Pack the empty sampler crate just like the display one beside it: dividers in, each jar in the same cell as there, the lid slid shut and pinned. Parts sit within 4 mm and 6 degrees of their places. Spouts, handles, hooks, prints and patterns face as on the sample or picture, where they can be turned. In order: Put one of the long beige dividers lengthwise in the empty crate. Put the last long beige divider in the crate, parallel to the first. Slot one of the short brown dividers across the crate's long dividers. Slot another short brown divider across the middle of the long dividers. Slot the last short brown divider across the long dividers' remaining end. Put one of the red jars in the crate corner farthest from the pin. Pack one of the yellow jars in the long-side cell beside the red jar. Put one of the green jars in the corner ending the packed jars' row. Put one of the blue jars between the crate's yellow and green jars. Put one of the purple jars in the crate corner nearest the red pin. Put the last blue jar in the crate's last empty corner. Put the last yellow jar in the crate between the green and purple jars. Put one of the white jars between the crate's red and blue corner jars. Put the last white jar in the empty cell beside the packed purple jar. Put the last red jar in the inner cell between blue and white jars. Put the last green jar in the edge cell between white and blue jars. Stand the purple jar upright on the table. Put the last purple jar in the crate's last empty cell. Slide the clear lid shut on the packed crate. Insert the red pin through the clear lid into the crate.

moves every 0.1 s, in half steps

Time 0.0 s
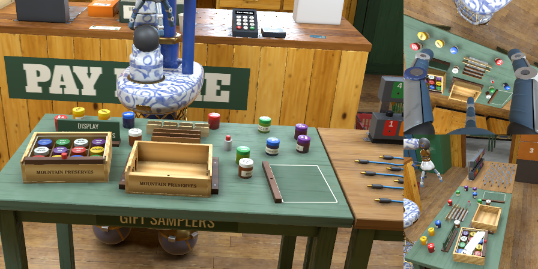C525 R462605671500600499598500481142t500418647i571541647m429541647e447553751

hold
R500496500
R500486500e500486500
R500472500e500470500
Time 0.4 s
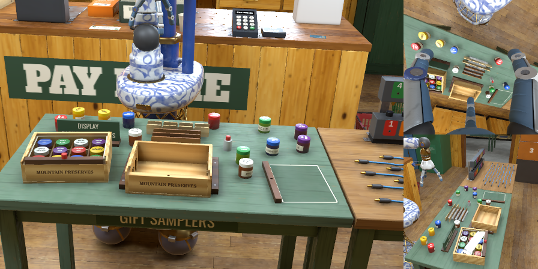C525 R462604671500600499598500481142t500418647i571541647m429541647e447552751

R500458500e500458500
R500448500e500456500
R500446500e499456498
R500452500e500458500
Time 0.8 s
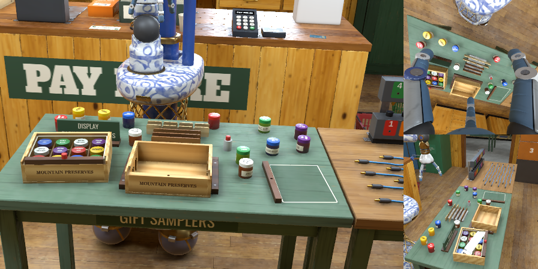C525 R462592671500600499598500481142t500418647i571541647m429541647e447543750

R500458500e500458500
R500460500e500458500
R500460500e500458500
R498460501e500458500
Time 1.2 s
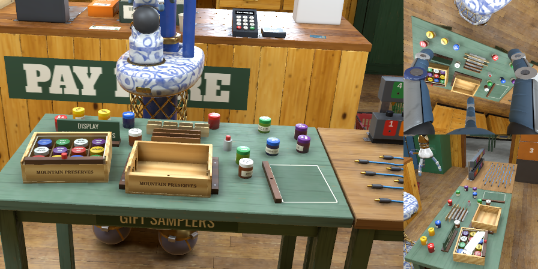C525 R462583671500600499598500481142t500418647i571541647m429541647e447534750

R498458501e500458500
R500456500e500458500
R500458500e500458500
R500462500e500458500
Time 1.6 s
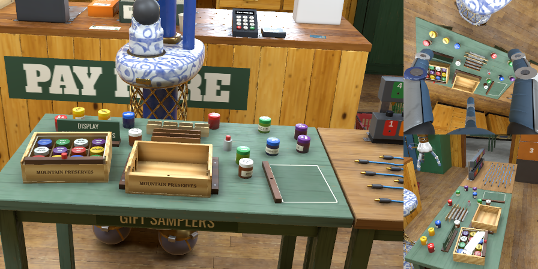C525 R461575671500600499598500481142t500418647i571541647m429541647e447526750

R500470500e501458502
R500484500e501472502
hold
hold
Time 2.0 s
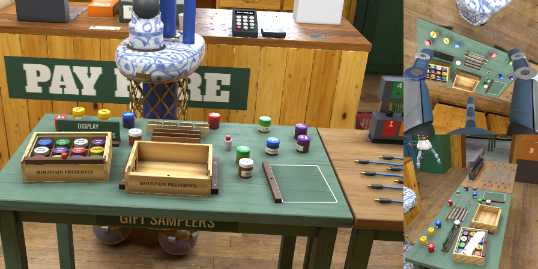C525 R461572671500600499598500481142t500418647i571541647m429541647e447520751

hold
hold
R500504500500502500500t500501500i499500500m501500500
R501512502500506500500t500507500i494497500m506497500
R501532504500516500500t500512500i490494500m510494500
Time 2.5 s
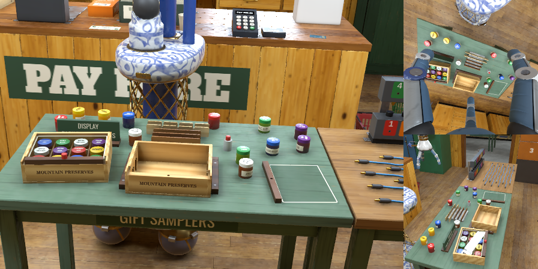C525 R462573671500600499598500479142t500421647i568540647m432540647e447520751

R500556506500526500500t500511500i491494500m509494500
R501584510500540500500t500509499i491495499m509495499
R502608514500550500500t500506500i491495500m509495500
R502622514500558500500t500505500i490495500m510495500
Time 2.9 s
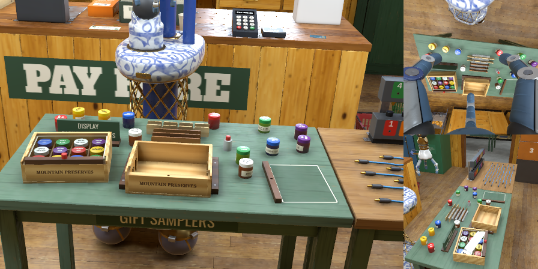C525 R462587673500600499591500458116t500433647i557533647m443533647e447520753

R502626514500560500500t500505500i490494500m510494500
R503628516500560500500t500507500i490494500m510494500
R503628516498560501500t500508500i490494500m510494500
R501628516498562501500t500508500i490494500m510494500
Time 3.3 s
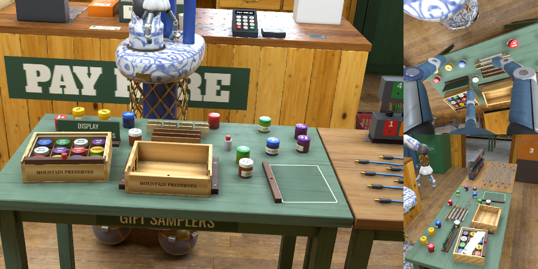C525 R463618676499600500560500420090t500442647i544525647m456525647e448520748

R501628516500562500500t500508500i490494500m510494500
R503628516500560500500t500508500i490494500m510494500
R502626514500560500500t500508500i489494500m511494500
R502622514497558499500t500511500i489494500m511494500
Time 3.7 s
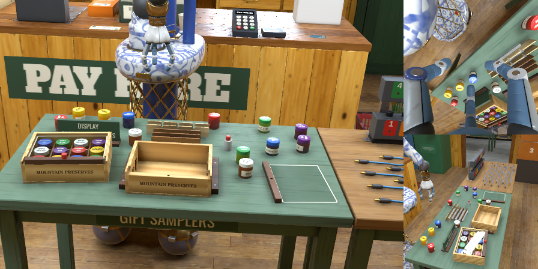C525 R463646679499600501520501402065t500452647i532518647m468518647e450523731

R502614512497554499500t500512500i489494500m511494500
R501594510500546500500t500512500i494496500m507496500
R501572508500534500500t500512500i495497500m505497500
R502542506498520501500t500513500i496498500m504498500
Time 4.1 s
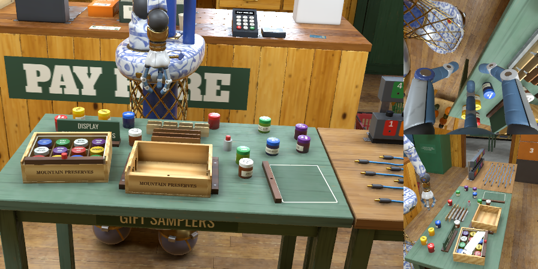C525 R464666681500600501486501401039t500467647i522513647m478513647e454530714

R501520504498510501500t500503499i496497498m504497498
Rt500510496i485491493m515491493
Rt500504500i499500500m500499500
Rt500506499i495497498m505497498
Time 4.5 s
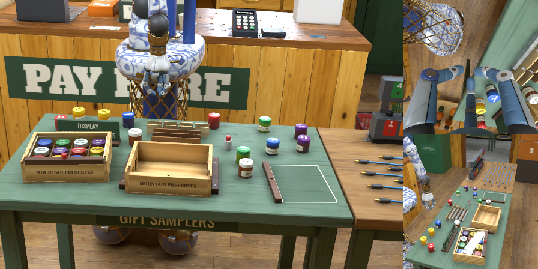C525 R464669682500600500482500402018t500478645i513507644m488507644e456531711

Rt500497502i507504503m493504503
Rt500500501
Ri505503502m495503502 B505501503
B513503508
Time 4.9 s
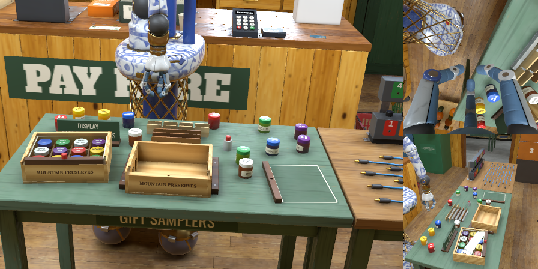C525 R464669682500600500482500402026t500477646i518510646m482510646e456531711

B522506513
B529508517
B535510521
B540511524
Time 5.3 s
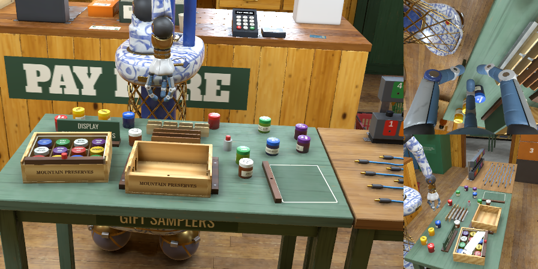C525 R469669670500600500487500401027t500478646i519511646m481511646e460531700

B542512526
B543512526
R500500500 B541511525
B537510522
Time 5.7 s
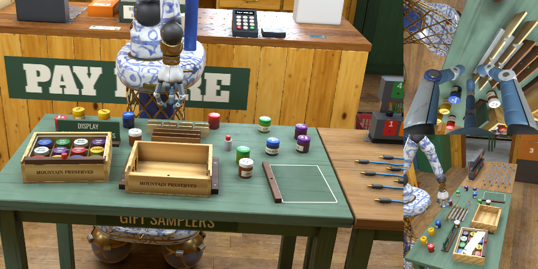C525 R478669653500600500494500400027t500478646i519511646m481511646e467531682

B531508519
B524506514
B515504509
hold
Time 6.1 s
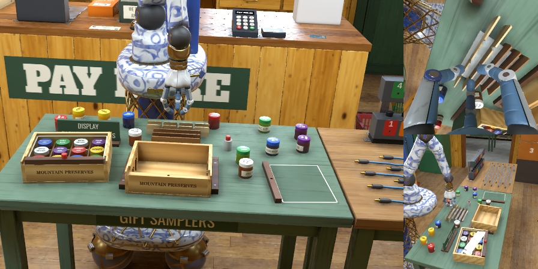C525 R484669644500600500499500400027t500478646i519511646m481511646e471531672

hold
hold
hold
hold
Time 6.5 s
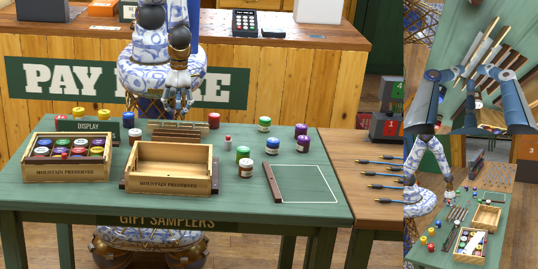C525 R484669644500600500499500400027t500478646i519511646m481511646e471531672

hold
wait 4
R503502501
R505510503
R505520503500502500500
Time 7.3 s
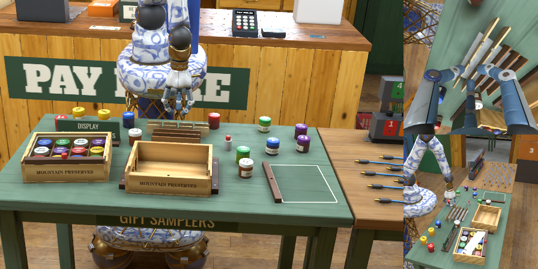C525 R485670644500600500499500400027t500478646i519511646m481511646e472532671

R504530501
R503538501t500503500i498499500m502499500
R501540502t500505500i496498500m504498500
R500536500
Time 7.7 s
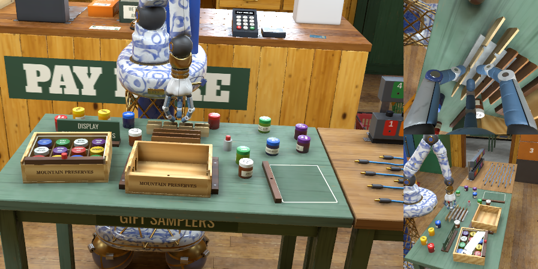C525 R485677644500600500498500400023t500481646i517510646m483510646e476537665

R500524500t500505500i496498500m504498500
R500514500t500505500i496498500m504498500
Rt500505500i496498500m504498500
Rt500505500i496497500m504498500
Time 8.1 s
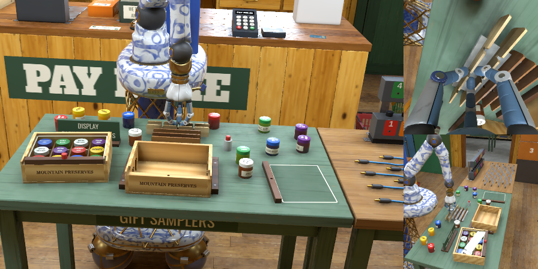C525 R485681644500600500498500400012t500487647i513508646m487507646e478539661

Rt500505500i496497500m504498500
Rt500503500i496497500m504497500
Rt500499500i495497500m500499500
Ri495496499
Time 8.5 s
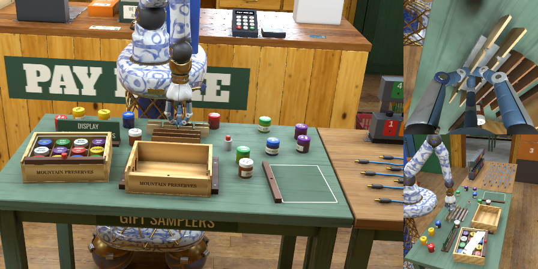C525 R485681644500600500498500400007t500489647i509506647m490506647e477539662

Rt500500499i494496499
R500494500t500508496i493495495m508495496
R500482500t500519490i481488485m521488486
R499458496t500527483i473483474m530483476
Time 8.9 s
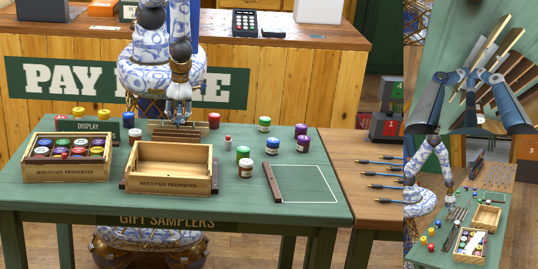C525 R485679644500600500498500400001t500490646i505504646m493504645e477538663

R500436487t500528481i471482472m530483473
R500426466t500526482m529483474
R500430441
R499450412
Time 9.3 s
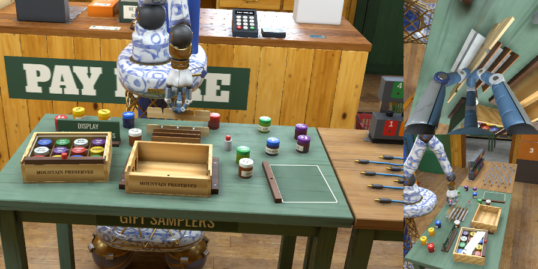C525 R485665637500600500498500400000t500491646i504505645m494504645e470531672

R498474389
R498490375
R498498368
R498500368
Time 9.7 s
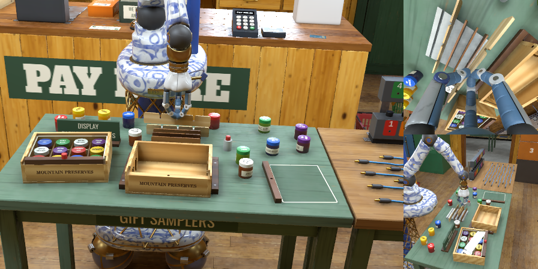C525 R485661616499600500498500400000t500491646i504505645m494504645e469537662

R497502367
R499502366497500499500
R500502368
R499502372
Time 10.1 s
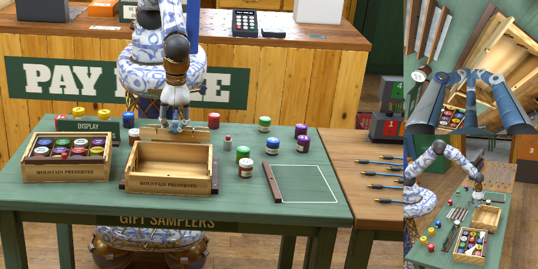C525 R484661584500600501498501400000t500491646i504505645m494504645e469550647

R497502379
R500502399
R499502423
R500500454
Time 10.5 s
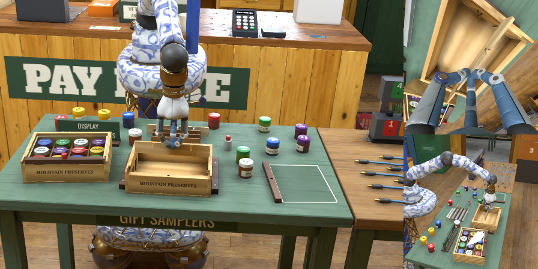C525 R484661563500600501498501400000t500491646i504505645m494504645e469567636

R501500477
R501500491
hold
hold
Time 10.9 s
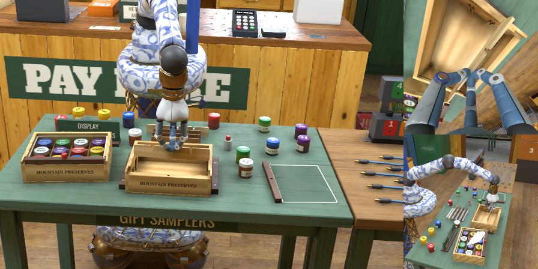C525 R484661560500600500498500400000t500491646i504505645m494504645e469570635

hold
hold
R500500500500498500500
R500502500502498499500
R498502501504496501500
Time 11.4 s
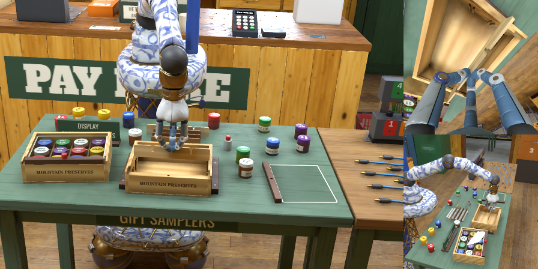C525 R484662560500600500499500400000t500491646i504505645m494504645e469570634

R496504501507494502500
R497508499505494503500
R497514499503496501500
R498524501
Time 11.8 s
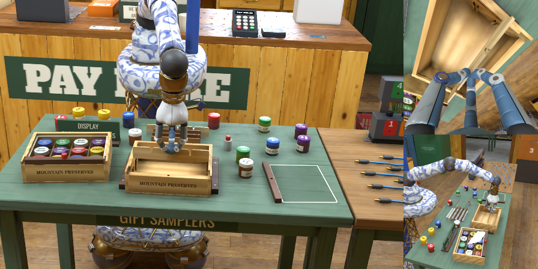C525 R483664560498600504502504400000t500491646i504505645m494504645e469574633

R500532500
R500538500
R500540500
R500540500
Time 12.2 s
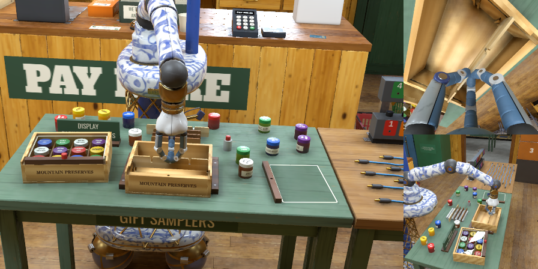C525 R483671560498600504503504400000t500491646i504505645m494504645e469578631

R500542500
R500538500t500522485i472484474m528485475
R498532501t500521485i473483474
R500520500t500514491i481488483m520489484
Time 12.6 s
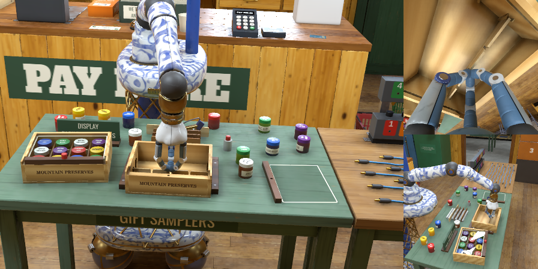C525 R483678560498600503503504400000t500494644i504503645m494502644e469582630

R501520502t500499498i498498496m503499497
Rt500489502i511506502m491507503
Rt500489502i511506502m489509505
Rm486511506
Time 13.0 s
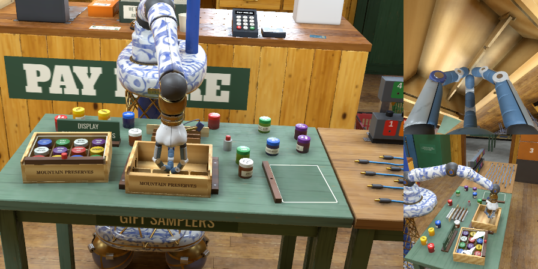C525 R483679560498600503503503400007t500485646i512507646m494502640e470583630

Rt500496501i505503501m484512508
Rm483513509
Rm482514510
R498504501m480515511
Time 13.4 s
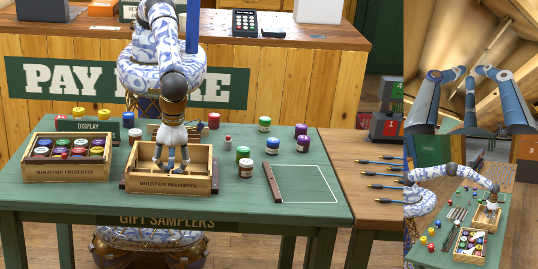C525 R483679560498600503503503400015t500481647i516509647m491504640e470583630

R498494501m479516511
R497472499m478517511
R499444503t500497500i502501500m497502500
R500436515m507494496
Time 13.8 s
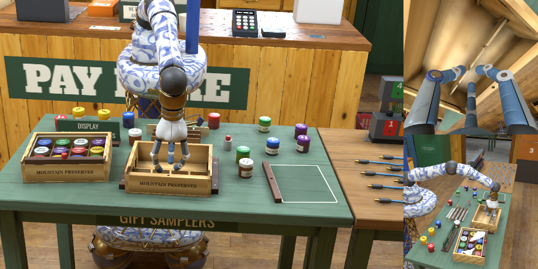C525 R483673560498600504503504400033t500480647i517510647m472519651e469579631

R501448531i502501500m509493496
R502470558m506495497
R500488586500502500500
R501496609
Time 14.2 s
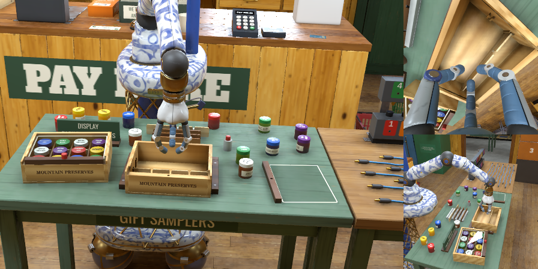C525 R483666569498600503503503400028t500478647i519511647m480512647e469563638

R501498623500502500500
R502498632499502498500
R501498634499502498500
R501498634500502500500
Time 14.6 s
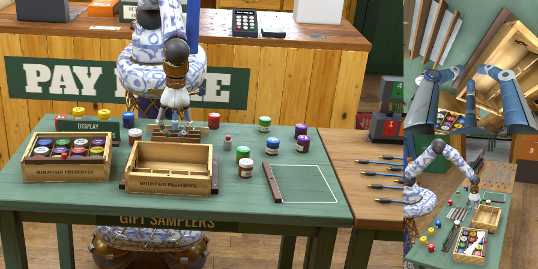C525 R484666598500600501501501400028t500478647i519511647m481511646e469545652

R503500633500504500500
R501504630
R501508621502502499500
R500516601502502499500
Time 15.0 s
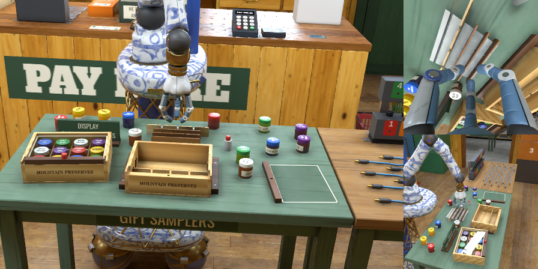C525 R484667625500600500499500400028t500478647i519511647m481511646e470535665

R501522577500502500500
R500520546
R499512523
R499506509
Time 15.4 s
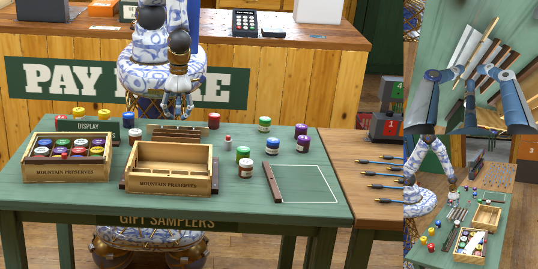C525 R484671637500600499498499400028t500478647i519511647m481511646e472534667

hold
hold
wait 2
R502502499
hold
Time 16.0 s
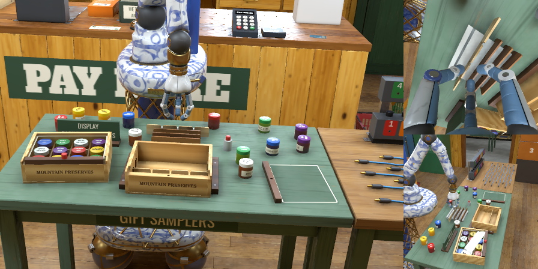C525 R485671637500600500498500400028t500478647i519511647m481511646e472534667

R504508499
R504518499
R502528499
R500532500t500503500i497499500m502499500
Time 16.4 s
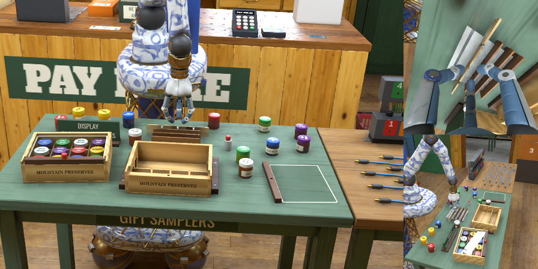C525 R485675636500600500498500400028t500478647i519511647m481511646e473536664

R501532502t500505500i495498500m504498500
R501530502t500505500i495498500m504498500
R500520500t500505500i495497500m504498500
R500510500t500505500i496497500m504498500
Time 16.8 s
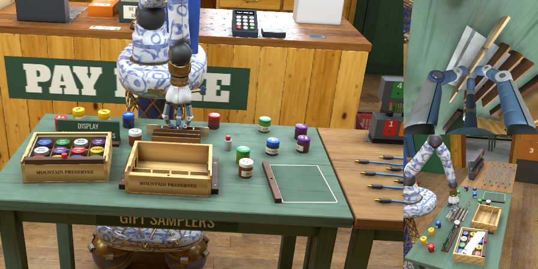C525 R485681637500600500498500400017t500484647i514508647m485509647e476540659

R500504500t500505500i495497500m504498500
Rt500505500i495497500m504497500
Rt500505500i495497500m504497500
Rt500501500i495496500m504497500
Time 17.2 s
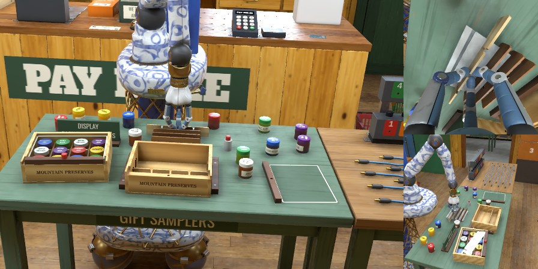C525 R485681637500600500498500400007t500489647i509506648m489506647e476541659

Rt500502499i496497499m501499500
Rt500512494i487491491m512493492
R500498500t500523486i477485480m523486482
R500492500t500528481i470481470m530482473
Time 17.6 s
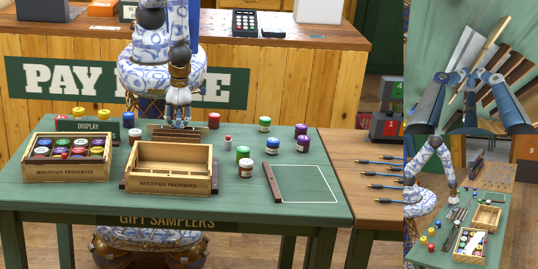C525 R485681637500600500498500400000t500490647i504505646m493505645e476541659

R499482498i472481472
R498460494i472482472
R500438487m527483475
R500426466
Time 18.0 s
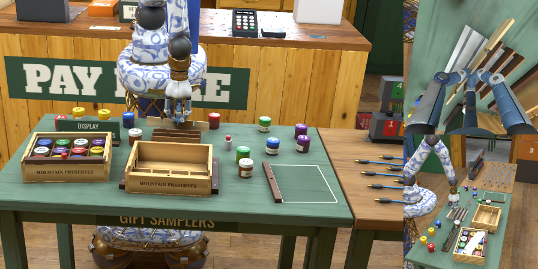C525 R485673635500600500498500400000t500491646i504505645m494504645e473536665

R498428442i472481473
R497450411
R496474388
R498492375
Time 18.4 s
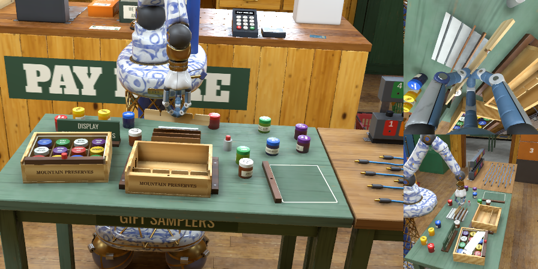C525 R485662618500600500498500400000t500491646i504505645m494504645e469535665

R497498371500500500500
R496502369
R496502369
R498502381
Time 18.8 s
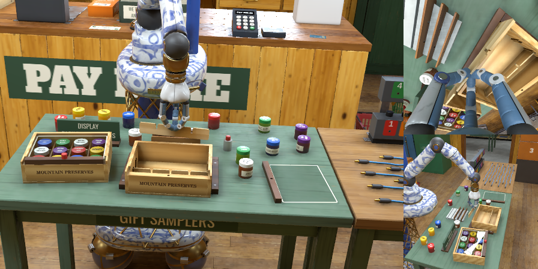C525 R484662594500600501498501400000t500491646i504505645m494504645e469547650

R497502398
R498502427
R499502452
R499500477
